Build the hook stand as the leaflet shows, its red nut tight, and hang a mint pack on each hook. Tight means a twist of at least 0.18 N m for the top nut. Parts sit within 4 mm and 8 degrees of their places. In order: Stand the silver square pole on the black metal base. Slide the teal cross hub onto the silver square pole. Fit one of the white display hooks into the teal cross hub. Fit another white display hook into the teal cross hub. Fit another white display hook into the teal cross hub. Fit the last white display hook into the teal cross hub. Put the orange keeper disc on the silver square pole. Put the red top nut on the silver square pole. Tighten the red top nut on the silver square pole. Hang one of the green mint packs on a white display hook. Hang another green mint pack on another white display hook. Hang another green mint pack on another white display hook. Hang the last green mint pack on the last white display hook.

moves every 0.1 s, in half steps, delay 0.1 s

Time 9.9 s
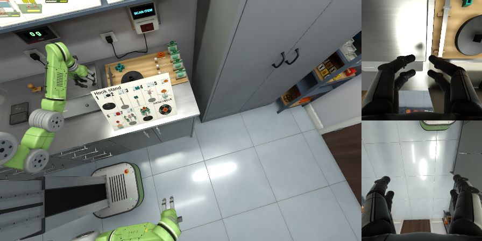C572 R486725206500600500474500597126t518426647i518574647m482574647r482426647e413678188 L361716380500600500597500525026t518521647i518479647m482479647r482521647e346677308

L532538547498500499500
L539548560498498499500
L541554568495498497500
L537556569491498496500
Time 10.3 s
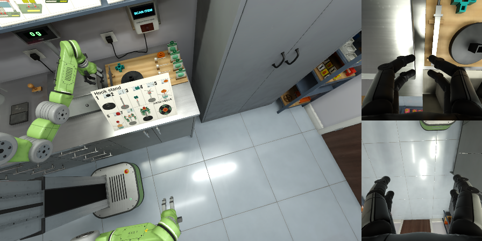C572 R486725206500600500474500597126t518426647i518574647m482574647r482426647e413678188 L368725391500600497597501526026t518521647i518479647m482479647r482521647e350679318

L527560563490498494500
L517562555492498494500
L507550540495498495500
L500534525499498496500
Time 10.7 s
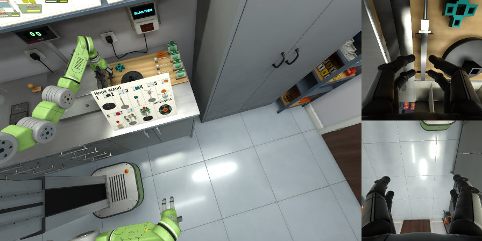C572 R486725206500600500474500597126t518426647i518574647m482574647r482426647e413678188 L374739405503599487596501527026t518521647i518479647m482479647r482521647e354675336

L497518511
hold
L499498498502500499500
hold
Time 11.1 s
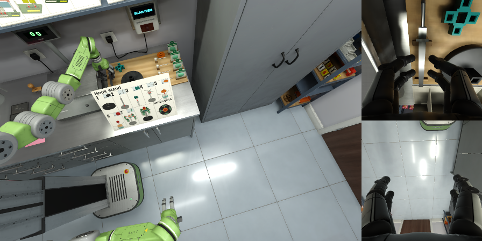C572 R486725206500600500474500597126t518426647i518574647m482574647r482426647e413678187 L374743407504599486596500528026t518521647i518479647m482479647r482521647e354674340

hold
L496518495
L498538492
L497544490
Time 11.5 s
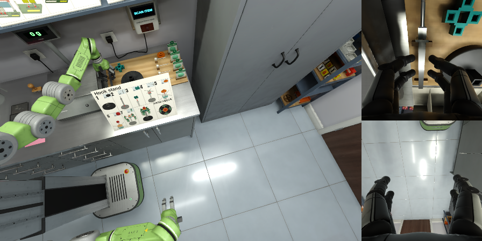C572 R486725206500600500474500597126t518426647i518574647m482574647r482426647e413678188 L374746407504599486596500527026t518521647i518479647m482479647r482521647e355674341

L498536492502500499500
L498520494
hold
hold
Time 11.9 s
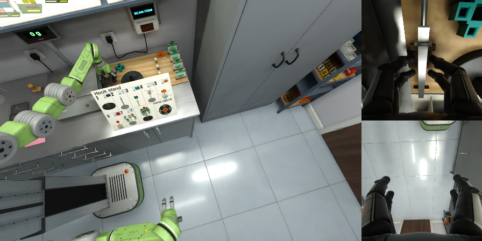C572 R486725206500600500474500597126t518426647i518574647m482574647r482426647e413678188 L374752406504599487596500528026t518521647i518479647m482479647r482521647e354677340

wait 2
Lt500494500i500506500m500506500r500494500
hold
Lt500494500
Lt500494500i500506500m500506500r500494500
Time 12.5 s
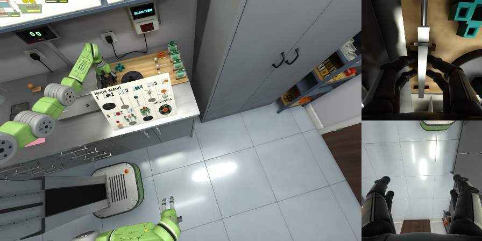C572 R486725206500600500474500597126t518426647i518574647m482574647r482426647e413678188 L374752406504599487596500528017t518516647i518483647m482483647r482517647e354677340

Lt500499500i500506500m500506500r500494500
Li500503500m500506500r500494500
Lt500488495i500515493m500515493r500485493
Lt500477489i500528484m500528484r500471484
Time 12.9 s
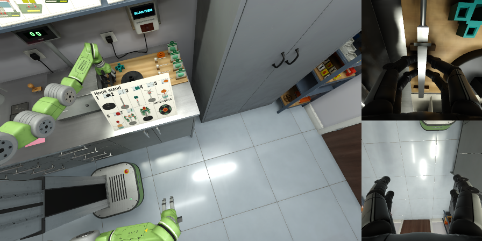C572 R486725206500600500474500597126t518426647i518574647m482574647r482426647e413678188 L374752406504599487596500528013t518515647i518486648m482486648r482515648e354677340

Lt500470483i500538475m500538475r500461474
hold
Lm500537476r500463476
hold
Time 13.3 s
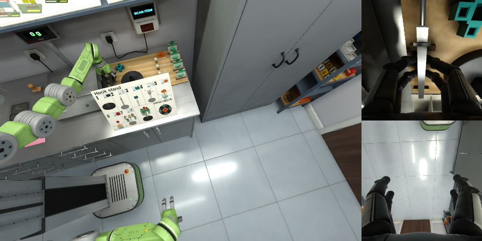C572 R486725206500600500474500597126t518426647i518574647m482574647r482426647e413678188 L374753406504599487596500528009t518512646i518487646m482487646r482513646e354677340

Lt500473485
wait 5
L499490496
L499478496
L497468497
L497462497
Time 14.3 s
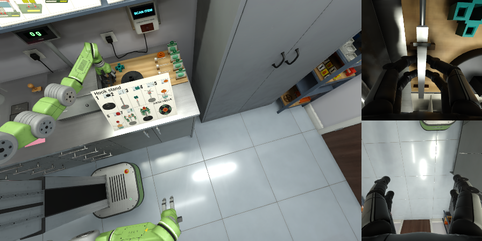C572 R486725206500600500474500597126t518426647i518574647m482574647r482426647e413678188 L374752406504599487596500528009t518512646i518487646m482487646r482513646e354677340

L498464499
L498466501
L498474501
L497486497
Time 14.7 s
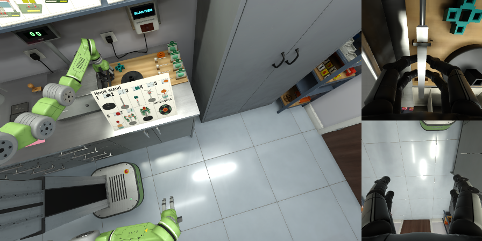C572 R486725206500600500474500597126t518426647i518574647m482574647r482426647e413678188 L374744407504599487596500528009t518512646i518487646m482487646r482513646e354675339

L497494497
hold
hold
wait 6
L495478504513502503500
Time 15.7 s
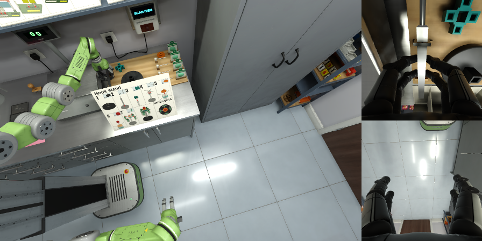C572 R486725206500600500474500597126t518426647i518574647m482574647r482426647e413678188 L374743407504599487596500528009t518512646i518487646m482487646r482513646e354675340

L490460509527502507500
L486442510538502510500
L483430515545502513500
L480428518549504514500
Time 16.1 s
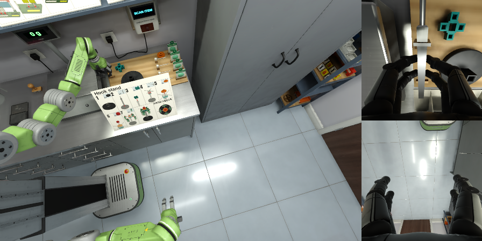C572 R486725206500600500474500597126t518426647i518574647m482574647r482426647e413678188 L372735410499600505597499526009t518512646i518487646m482487646r482513646e354680331

L479432522552504515500
L476438525552504515500
L474446526551504513500
L474452526551504513500
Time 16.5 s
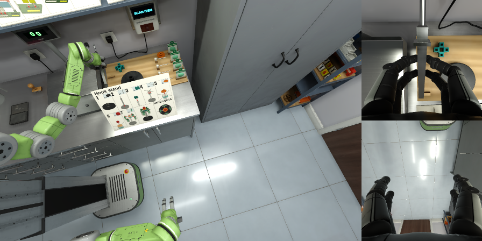C572 R486725206500600500474500597126t518426647i518574647m482574647r482426647e413678188 L367720416490590543597500523009t518512646i518487646m482487646r482513646e353689319

L476456525553504513500
L480462526555506510500
L484468525552508509500
L488472524552512509500
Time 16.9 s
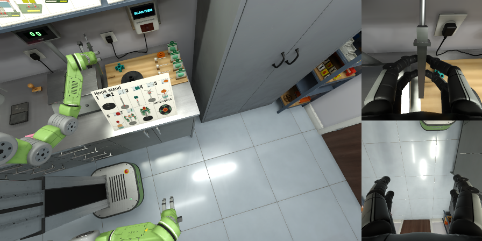C572 R486725206500600500474500597126t518426647i518574647m482574647r482426647e413678188 L362710424485565574598500520009t518512646i518487646m482487646r482513646e350698308

L494476524553514506500
L502480524553518504500
L512482522551522503500
L526486518546530502500
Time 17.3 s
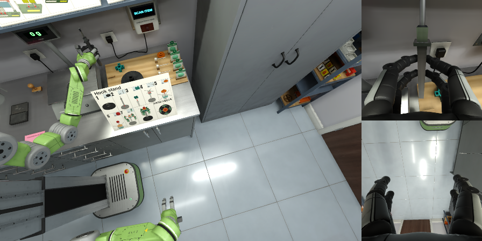C572 R486725206500600500474500597126t518426647i518574647m482574647r482426647e413678188 L361704430492531595600499509009t518512646i518487646m482487646r482513646e347706300

L535492513539534500500
L533496506527530499500
L525498501514524498500
L521498501508520498500
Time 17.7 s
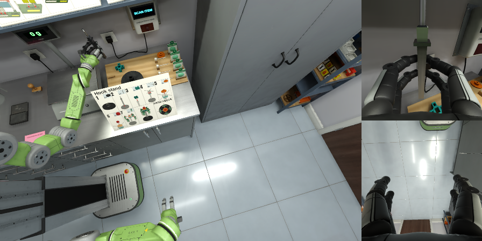C572 R486725206500600500474500597126t518426647i518574647m482574647r482426647e413678188 L369701434513504599599500487009t518512646i518487646m482487646r482513646e345709297

Re502506501 L522498496506522498500
L521500492506524500500
L539496485506536498500
L567494478502550499500e496422532
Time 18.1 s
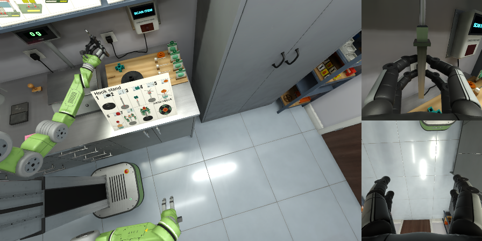C572 R486726206500600500474500597126t518426647i518574647m482574647r482426647e413678188 L373702435522498597597500478009t518512646i518487646m482487646r482513646e345688300

L578502475496558501500e496474530
L575508471493556504500e496498530
L567510463493556506500e496500530
L560508455493556506500e496502530
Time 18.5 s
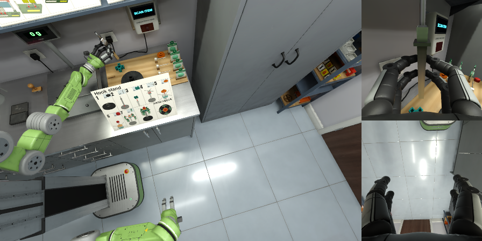C572 R486725206500600500474500597126t518426647i518574647m482574647r482426647e413679188 L389702430558499582582500442009t518512646i518487646m482487646r482513646e344678305

L553508444492554508500e495506528
Re500492500 L549508435495554512500e496516524
L542510433497552511500e498520523
L535510437496548509500
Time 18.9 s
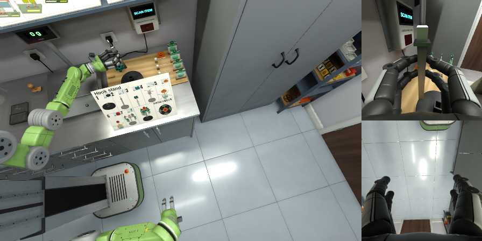C572 R486725206500600500474500597126t518426647i518574647m482574647r482426647e413679188 L403706417585508552552500415009t518512646i518487646m482487646r482513646e343680310

L524516450498538507500
L512522474499522504500
L502522491
L499508498
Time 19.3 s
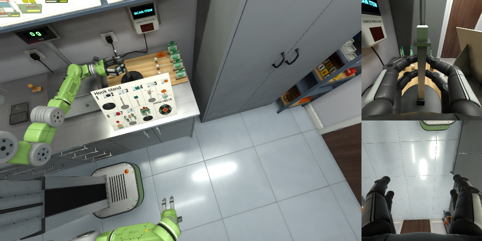C572 R486725206500600500474500597126t518426647i518574647m482574647r482426647e413679188 L409710406595513529529500404009t518512646i518487646m482487646r482513646e343681314

hold
hold
hold
Lt500474486r500463476
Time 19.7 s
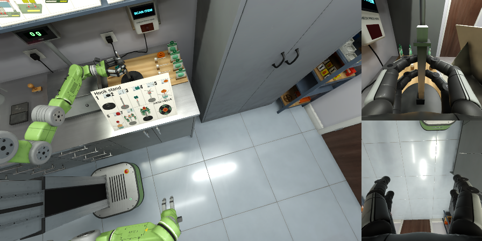C572 R486725206500600500474500597126t518426647i518574647m482574647r482426647e413679188 L409713406595514527527500404009t518512646i518487646m482487646r482513646e343682315

hold
L500496500
L504494501502498499500
Le503508497
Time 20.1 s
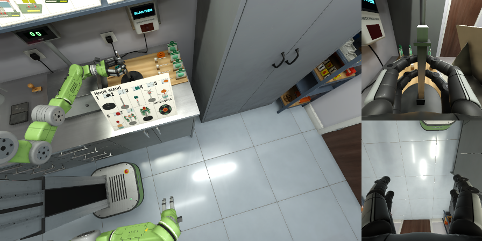C572 R486725206500600500474500597126t518426647i518574647m482574647r482426647e413679188 L410712406595514527527500404009t518512646i518487646m482487646r482513646e343682315

hold
hold
hold
L497502497
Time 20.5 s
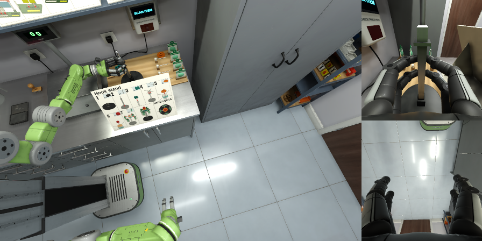C572 R486725206500600500474500597126t518426647i518574647m482574647r482426647e413679188 L410712406595513528528501404009t518512646i518487646m482487646r482513646e343683315

L497510497
L499518496
L499520496
L499524496
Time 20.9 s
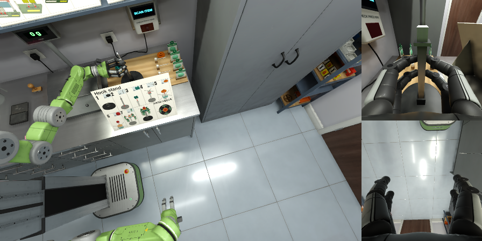C572 R486725206500600500474500597126t518426647i518574647m482574647r482426647e413679188 L410716406595513528528501404009t518512646i518487646m482487646r482513646e343684315

L498526499
L497526497
L497522497
L497512497
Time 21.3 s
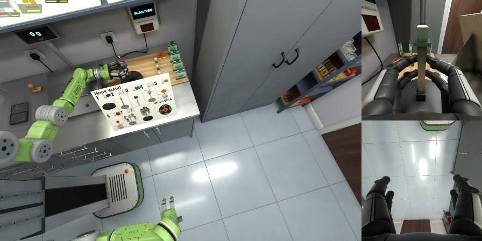C572 R486725206500600500474500597126t518426647i518574647m482574647r482426647e413679188 L410722406595513528528501404009t518512646i518487646m482487646r482513646e343686317

hold
Le500530494
Le500532494
hold
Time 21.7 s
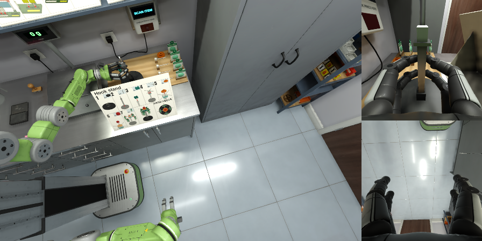C572 R486725206500600500474500597126t518426647i518574647m482574647r482426647e413679188 L410723406595513528528501404009t519512646i518487646m482487646r482513646e343687317

Lt500480490i500529484m500530483r500470483
Lt500493497i500511496m500511496r500489496
Lt500501500i500499500m500499500r500501500e500506500
Lt500501500m500499500
L499500498t500501500i500499500m500499500r500501500
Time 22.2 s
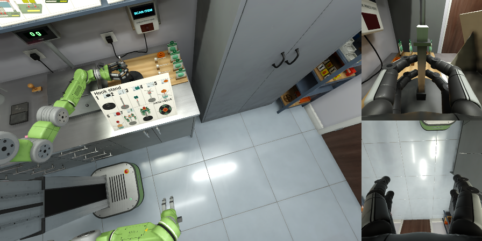C572 R486725206500600500474500597126t518426647i518574647m482574647r482426647e413679188 L410723406595513528528501404013t519514647i518485647m482486647r482515647e343688317

Lt500502500i500499500m500499500r500501500
Lt500505500i500495500m500495500r500505500
L499498496t500509499i500491499m500491499r500509499
Lt500507500i500493500m500493500r500507500
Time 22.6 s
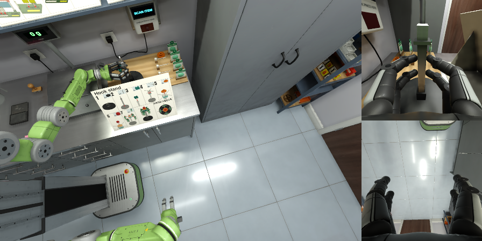C572 R486725206500600500474500597126t518426647i518574647m482574647r482426647e413680188 L410723407595513528528501404019t519518647i518482647m482483647r482517647e343688317

Lt500504500i500496500r500504500
hold
Re502498501 Le501506502
hold
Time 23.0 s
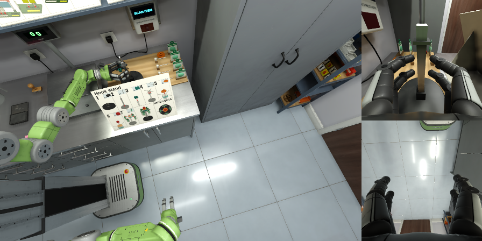C572 R486725206500600500474500597126t518426647i518574647m482574647r482426647e413680188 L410723406595513528528501404030t519523647i518477647m482477647r482523647e343688317

hold
hold
L479496491i500499500m500499500r500501500
L461492486
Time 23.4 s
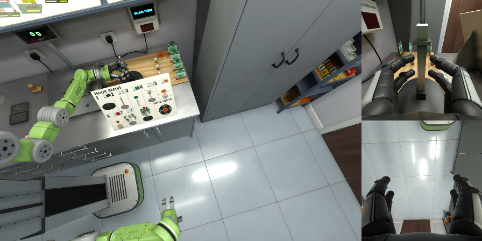C572 R486725206500600500474500597126t518426647i518574647m482574647r482426647e413679188 L410723406595513528528501404030t519523647i518477647m482477647r482523647e343689316

L450490484498500507500
L446490486496502516500
L444488490491502529500
L437488496487500545500
